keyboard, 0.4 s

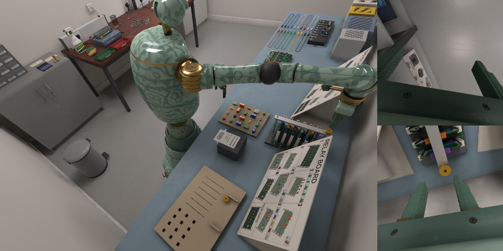R 492 654 488, 0 100 0, 62 0 78, 42. L 96 991 1122, 0 100 0, -43 0 90, 110. Base. Camera 1697, -12 77 63, 99 15 0

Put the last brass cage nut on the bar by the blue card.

R> a72 r42 s34 q15
